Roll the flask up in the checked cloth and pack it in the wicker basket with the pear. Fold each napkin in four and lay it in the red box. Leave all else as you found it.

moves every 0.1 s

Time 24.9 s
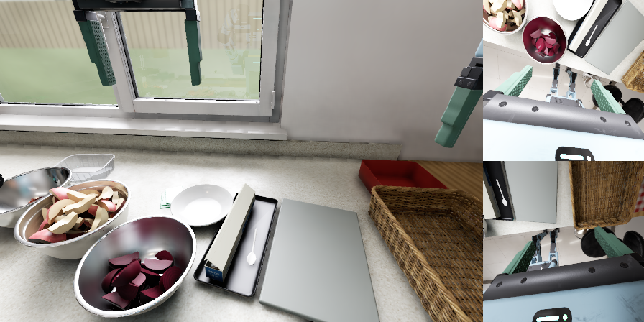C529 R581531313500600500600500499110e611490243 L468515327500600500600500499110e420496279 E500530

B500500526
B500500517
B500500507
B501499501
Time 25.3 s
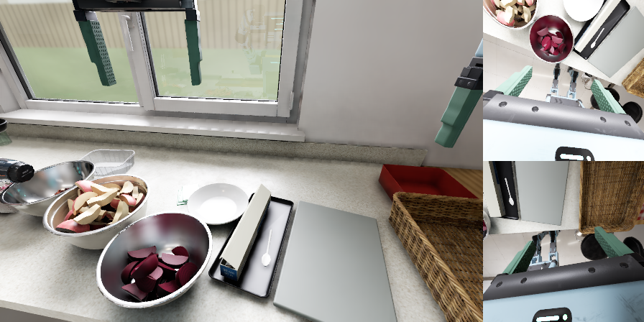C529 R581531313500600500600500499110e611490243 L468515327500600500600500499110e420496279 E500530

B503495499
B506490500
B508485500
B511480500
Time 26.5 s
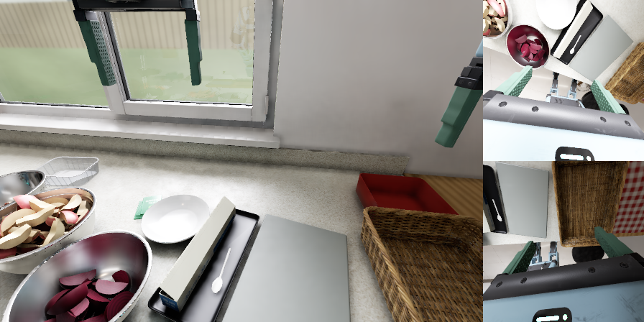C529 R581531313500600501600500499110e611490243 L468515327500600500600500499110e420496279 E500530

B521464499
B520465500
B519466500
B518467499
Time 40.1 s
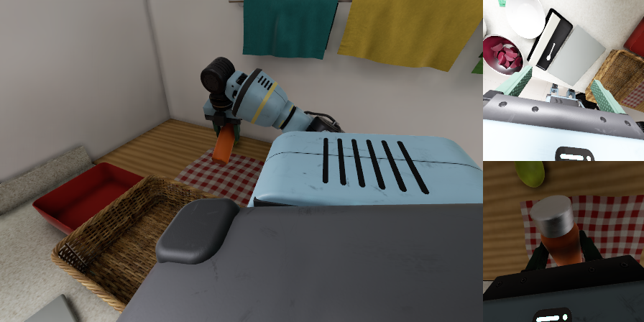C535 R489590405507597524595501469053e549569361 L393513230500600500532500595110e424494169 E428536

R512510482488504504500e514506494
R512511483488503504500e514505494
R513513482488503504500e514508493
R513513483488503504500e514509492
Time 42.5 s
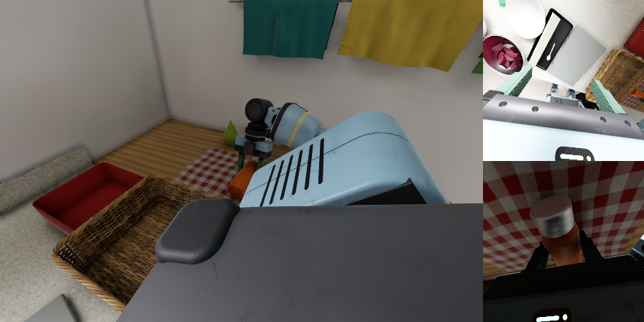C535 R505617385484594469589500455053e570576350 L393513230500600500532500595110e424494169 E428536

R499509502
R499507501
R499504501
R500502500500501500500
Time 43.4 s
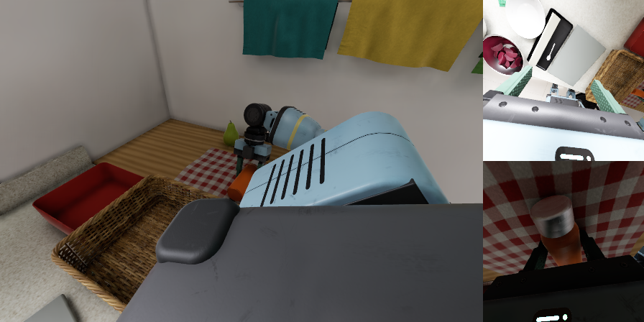C535 R504620385485594470589500454063e570576350 L393513230500600500532500595110e424494169 E428536

R500501500500500500500
hold
R500500500500500500509
hold
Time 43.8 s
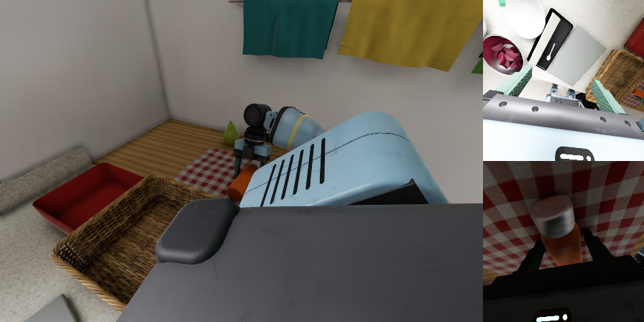C535 R504620385485594470589500454072e569576350 L393513230500600500532500595110e424494169 E428536

R500499500
R501496501
R501491502500500500504
R502483503
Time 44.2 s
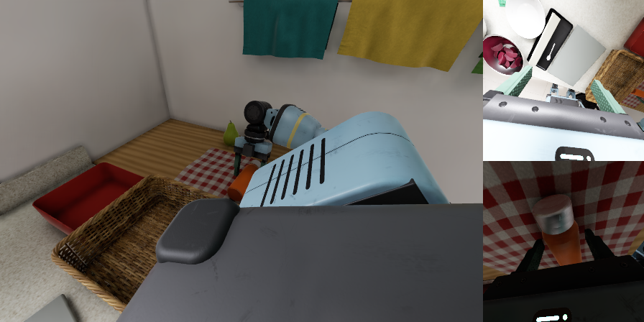C535 R504617386485594470589500454076e569575350 L393513230500600500532500595110e424494169 E428536

R503476504500499500503e500489504
R502474504e501481506
R502476503500500500496e502484504
R504484499502500499500e505490500
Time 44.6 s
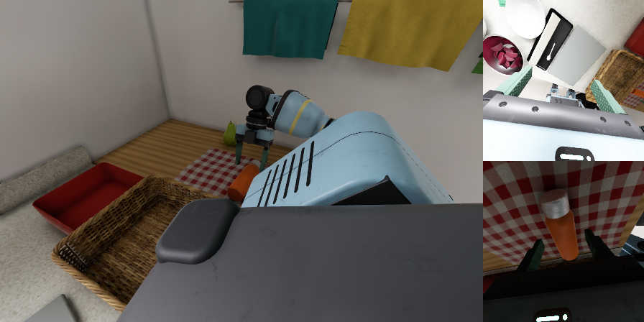C535 R506607387485594470589500454075e570570352 L393513230500600500532500595110e424494169 E428536

R508491494504500498493e510495495
R516495487506500497500e518496489
R523497482508500495494e526498482
R527498478510500495500e529496478
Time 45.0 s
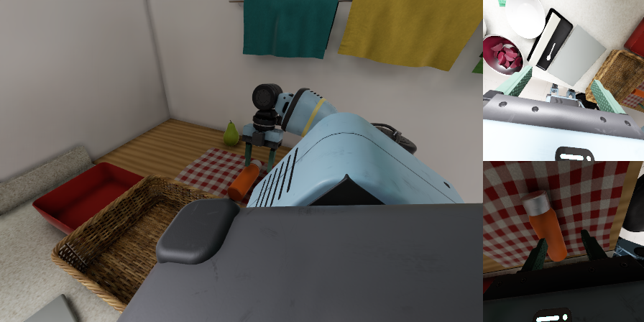C535 R514605381491598480589499454063e577568347 L393513230500600500532500595110e424494169 E428536

R527497478511500495493e530496475
R526500480509500495500
R524503483507500496493
R521509486505500497500
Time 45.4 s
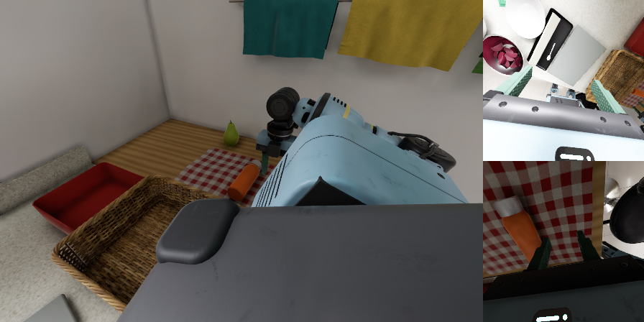C535 R525605372497600494589500454049e589568336 L393513230500600500532500595110e424494169 E428536

R519515488504500497495
R517518489504500498500
R515517491503499498500
R510513494502499499500
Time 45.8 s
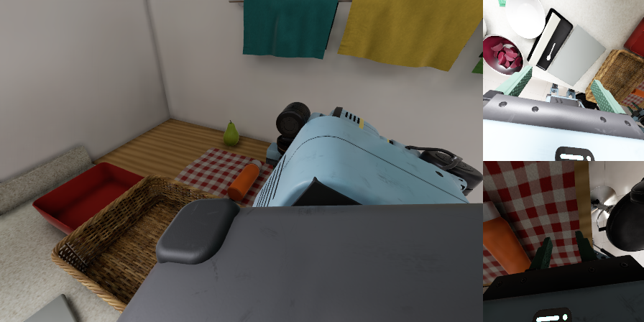C535 R531612368500600499589500455044e595570327 L393513230500600500532500595110e424494169 E428536

R505508497501500499500
R502504499
R501502500500500500497
R500500500500500500497
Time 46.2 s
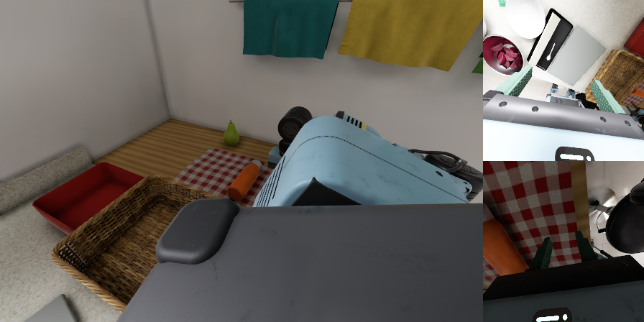C535 R533614367501600500589499455041e596571325 L393513230500600500532500595110e424494169 E428536

R500500500
hold
R500500500
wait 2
R500502500
R500505500
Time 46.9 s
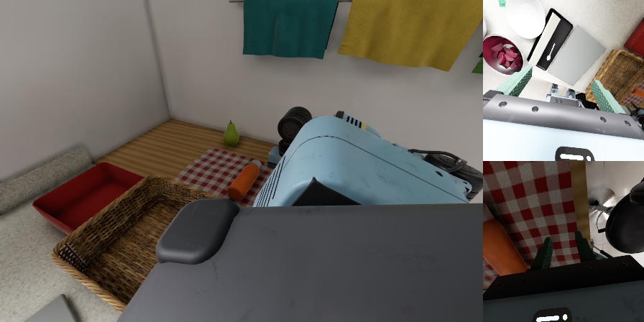C535 R533614367501600500589499455041e596571325 L393513230500600500532500595110e424494169 E428536

R500509500500500501500
R500511500
R501512500
R501511500
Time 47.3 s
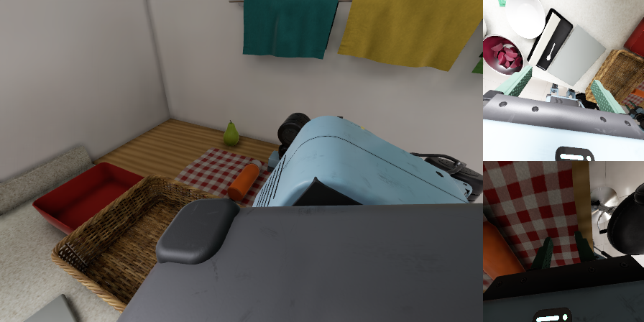C535 R533619367500600500589500455041e596572324 L393513230500600500532500595110e424494169 E428536

R500510500
R500508500
R500505500500501500500
R500502500
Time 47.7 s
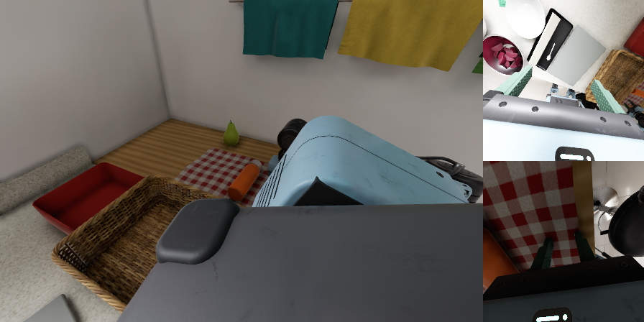C535 R533622367500600500589500455041e596573323 L393513230500600500532500595110e424494169 E428536

R500502500
hold
hold
R499502500500500500495
R499501501500500500490
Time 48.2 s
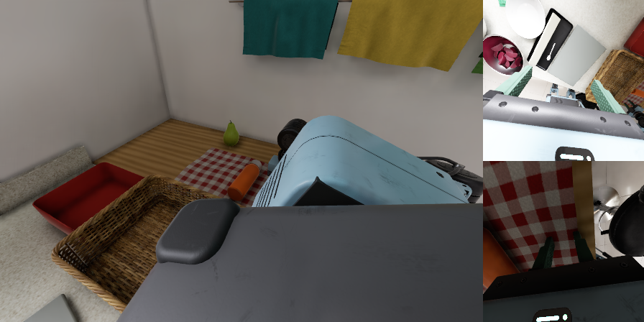C535 R533622368500600500589500454031e596573324 L393513230500600500532500595110e424494169 E428536

R498501501
R498501501500500500493
R498501501
R498501501500500500494
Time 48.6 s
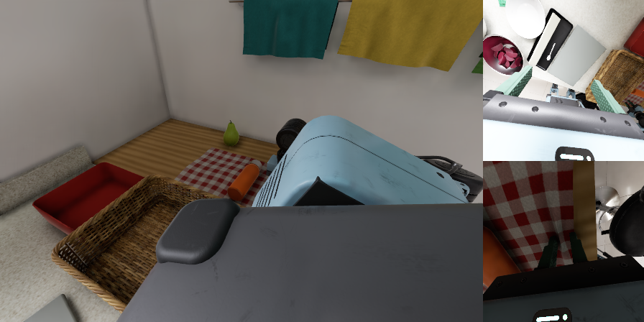C535 R532622368500600500589500454019e596573324 L393513230500600500532500595110e424494169 E428536

R498501501
R498501501500500500493
R498501501
R498501501500500500494
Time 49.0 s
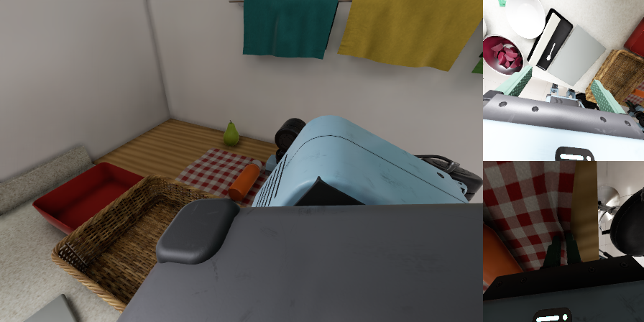C535 R531622368500600500589500454012e595573325 L393513230500600500532500595110e424494169 E428536

R497502501500500500494
hold
R499502501
hold
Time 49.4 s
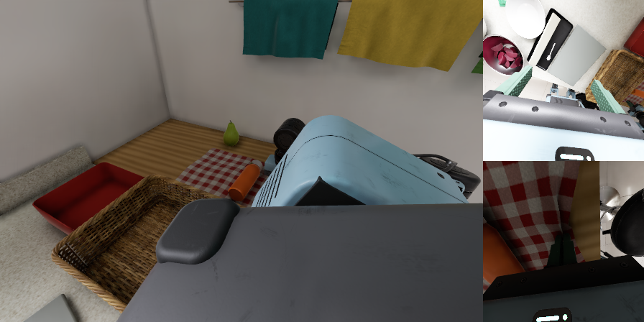C535 R530622369500600500589500454003e595573326 L393513230500600500532500595110e424494169 E428536

hold
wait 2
R499499500
R499497500
R498492501500500501495
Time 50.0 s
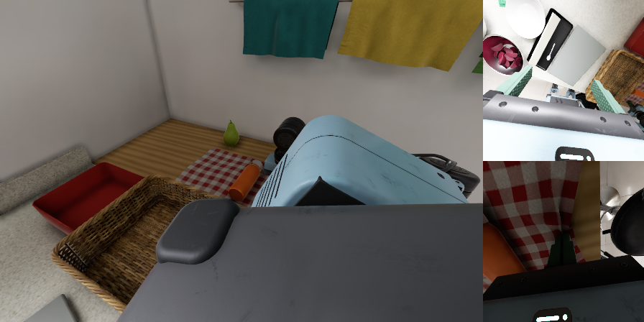C535 R530621369500600500589500454002e595573326 L393513230500600500532500595110e424494169 E428536

R497487502
R495484502
R494483503
R493483504
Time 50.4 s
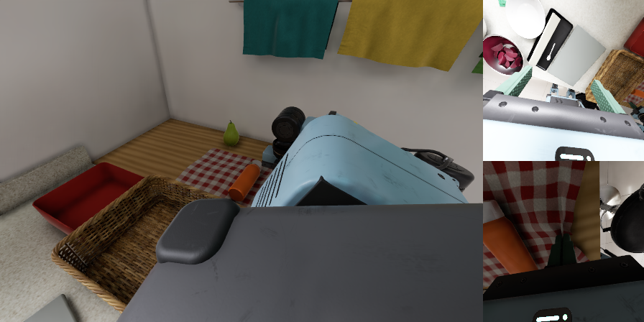C535 R528614370499600500589501454002e593572329 L393513230500600500532500595110e424494169 E428536

R492484504500500499500e493492513
R491485505499500498500e493490515
R490486505499500497500
R489487506498500497500
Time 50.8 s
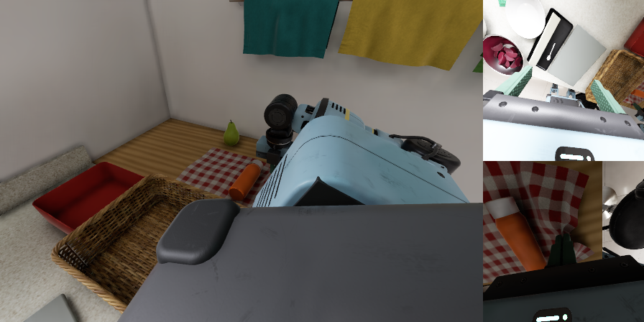C535 R524607372502600499589497454002e590568335 L393512230500600500532500595110e424494169 E428536

R487487506498500497500
R487489506498500496500
R487490506498500495500
R487490507498500495500
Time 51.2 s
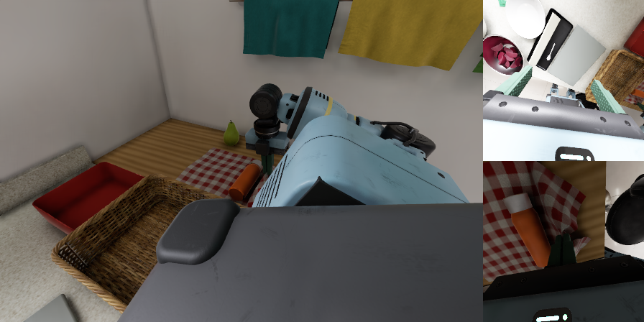C535 R519603374508600496588491454002e583564344 L393512230500600500532500595110e424494169 E428536

R486490507497500495500
R486491507497500494500
R486493508497500493500
R486496508497500493500
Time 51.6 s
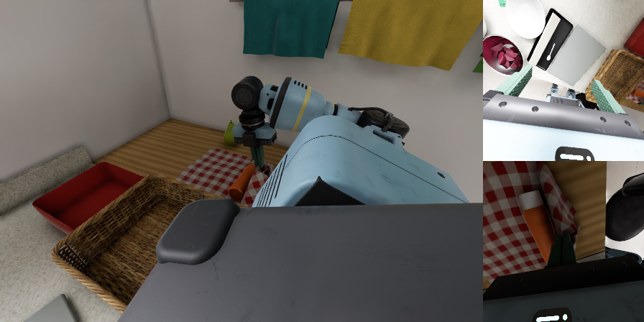C535 R512598378518598491587480455002e573560352 L393512230500600500532500595110e424494169 E428536

R486498507497500493500
R485500507496500492500
R485502508496500492500
R485503508496499491500
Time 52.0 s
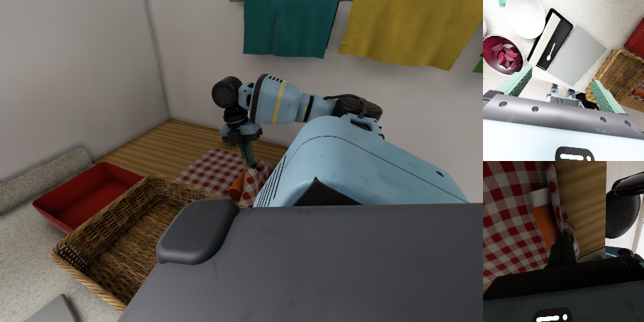C535 R506599381530594485584467456002e562555359 L393512230500600500532500595110e424494169 E428536

R486504507495499491500
R488504506496500492500
R490503505498500494500
R492503504498500495500
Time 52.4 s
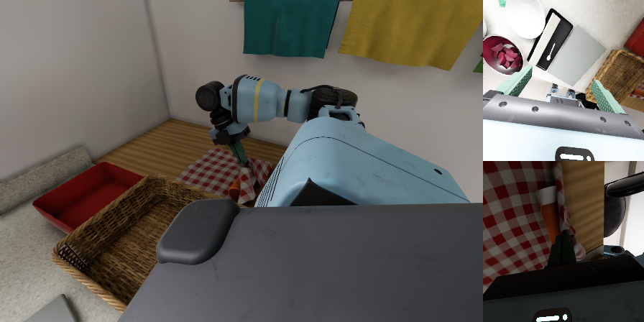C535 R501600384540589480579455459002e550550364 L393512230500600500532500595110e424494169 E428536

R493504502497500496500
R495503502498500497500
R496501503499500498500
R497501503499500498500e492495503
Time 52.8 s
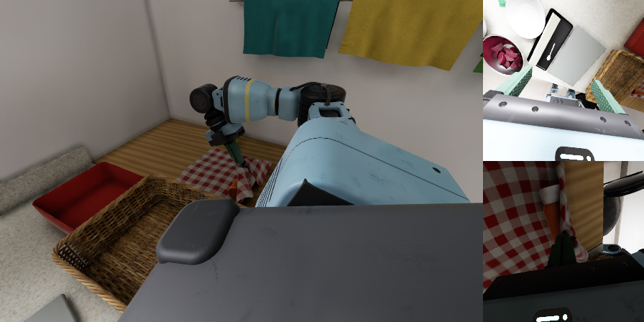C535 R499601385544587477577451460002e544549365 L393512230500600500532500595110e424494169 E428536

R496501502499500498500e491494503
R494502503499500497500e487493503
R492505504498500495500e479492504
R490505504497500494500e475490503
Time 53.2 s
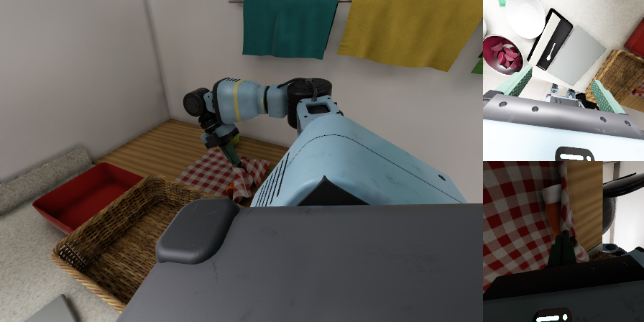C535 R496603387548584475575446461002e537546366 L393513230500600500532500595110e424494169 E428536

R491505504497500495500e475491502
R492505504498500495500e476493501
R493506504498500496500e478494500
R495506503498500497500e482496500
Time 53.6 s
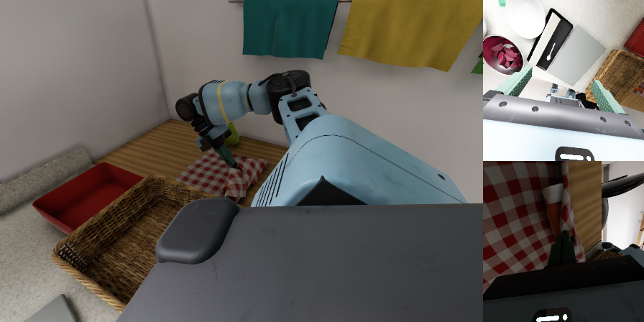C535 R492606389555578471570438464002e527543367 L393513230500600500532500595110e424494169 E428536

R495504502499500498500e487495499
R497503501
R498501501500500499500
hold
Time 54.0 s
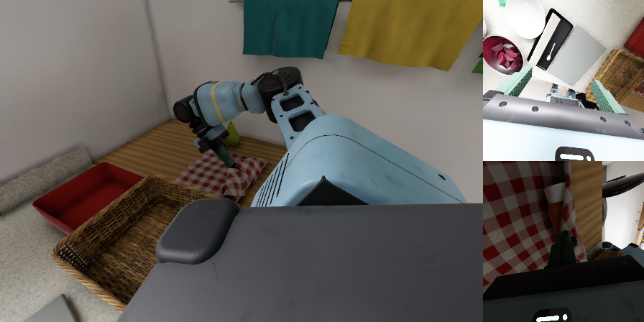C535 R491607389557577471568436464002e523542367 L393513230500600500532500595110e424494169 E428536

hold
hold
R499500501e497495499
R497500502e493495499
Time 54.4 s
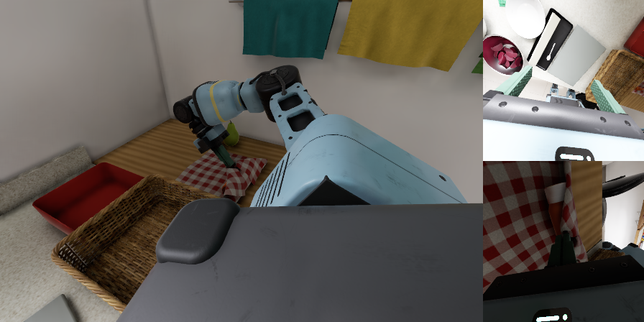C535 R490607389557577471568436464002e522541367 L393513230500600500532500595110e424494169 E428536

R494500503e489496499
R492502504500500501500e489495498
R490502505501500502500
R489502505501500503500
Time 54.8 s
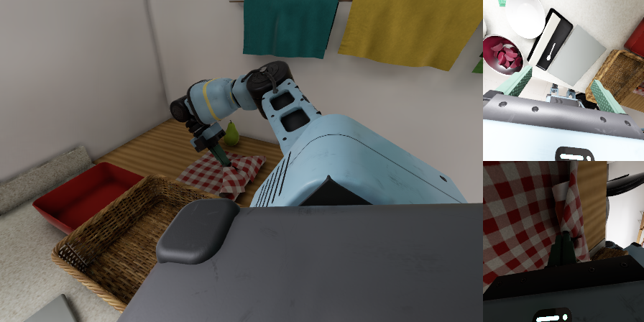C535 R487607391555578471569438464002e517539366 L393513230500600500532500595110e424494169 E428536

R489502505501500503500
R490504505502500503500e491497498
R490506505503500505500e494496499
R490507506503500506500
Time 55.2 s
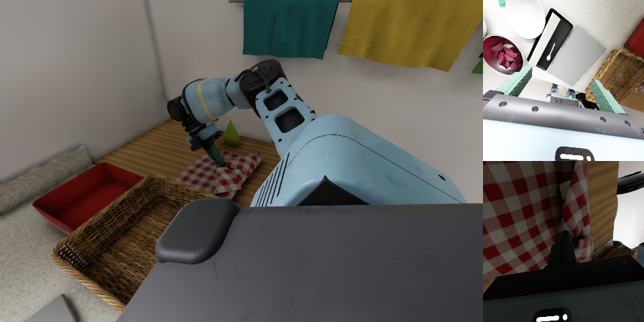C535 R482610394550583474573444462002e513538365 L393513230500600500532500595110e424494169 E428536

R491509505504500507500
R491511504504500508500
R494511503503500507500
R498510501502500505500
